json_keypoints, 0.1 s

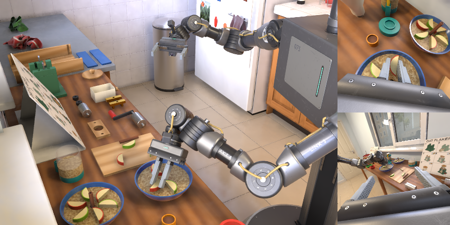R 473 -446 245, 50 86 -7, 87 -50 3, 110. L 647 99 65, 47 48 -74, 71 -70 -1, 20. Camera 822 928 816, -21 -83 -51, -97 25 -1
{"right": {"points": [413.8, -550.2, 253.8, 417.0, -414.1, 243.1, 529.9, -478.6, 247.1]}, "left": {"points": [590.9, 41.8, 154.1, 661.2, 85.2, 64.8, 633.0, 113.2, 65.0]}}

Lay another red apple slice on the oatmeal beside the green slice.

{"right": {"points": [413.6, -550.4, 253.7, 416.9, -414.4, 243.0, 529.7, -478.9, 247.1]}, "left": {"points": [590.7, 41.6, 147.8, 659.9, 86.1, 58.5, 633.4, 112.1, 58.6]}}
